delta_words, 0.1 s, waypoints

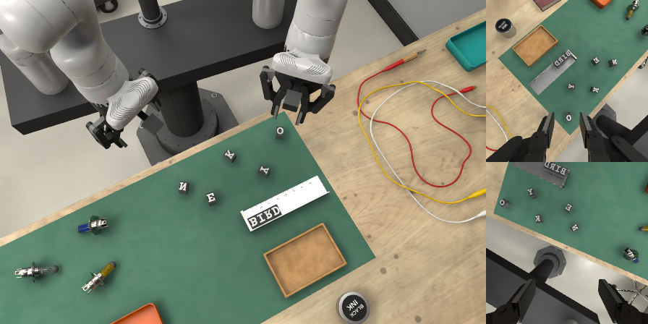R -192 660 315, 9 100 1, -63 6 -77, 85. L 90 663 344, -12 95 -29, -95 -2 30, 38. Camera 1717, 0 94 34, 100 0 0

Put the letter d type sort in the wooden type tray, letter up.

R right 0 L left 9 down 24 near 37 tipnear 4 cw 12 tipleft 1
